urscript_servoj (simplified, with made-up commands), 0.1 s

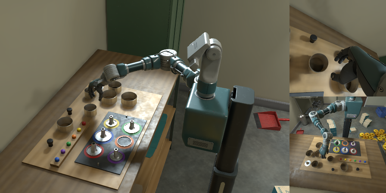R joints 82 51 -87 92 -131 71 -111, 647 -248 94, 0 -2 -100, 94 -35 1, 38, tips 15 20 124, 24 73 125, 6 73 126, -10 41 66, -22 40 59. Torso joints 694. Base. Camera 20 1081 1135, 21 -79 -58, -96 -28 4
servoj([1.4251, 0.8862, -1.5223, 1.6124, -2.2802, 1.2453, -1.9380])
rq_move(154)
set_thumb([0.015, 0.020, 0.124])
set_index([0.024, 0.073, 0.125])
set_middle([0.006, 0.073, 0.126])
set_ring([-0.010, 0.041, 0.066])
set_little([-0.022, 0.040, 0.059])
set_torso([0.694])
set_base([0.000, 0.000, 0.0000])

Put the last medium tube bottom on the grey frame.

servoj([1.4216, 0.9163, -1.5088, 1.4905, -2.2434, 1.1692, -2.0349])
rq_move(155)
set_middle([0.006, 0.073, 0.125])
